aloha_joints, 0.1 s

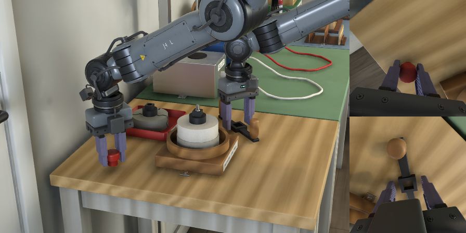R joints -22 4 -7 91 -1 -69 54, 267 -220 21, 0 0 -100, -71 -71 0, 56. L joints 20 -11 -15 44 12 -66 146, 486 81 33, 0 0 -100, -65 -76 0, 33. Torso joints 672. Base. Camera -62 1144 647, 32 -86 -40, -94 -34 -3
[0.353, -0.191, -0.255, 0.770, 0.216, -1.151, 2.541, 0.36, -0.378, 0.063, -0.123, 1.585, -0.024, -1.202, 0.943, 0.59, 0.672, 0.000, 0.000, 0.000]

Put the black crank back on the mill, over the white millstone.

[0.353, -0.191, -0.255, 0.770, 0.215, -1.151, 2.541, 0.00, -0.371, 0.061, -0.124, 1.560, -0.023, -1.182, 0.942, 0.59, 0.672, 0.000, 0.000, 0.000]
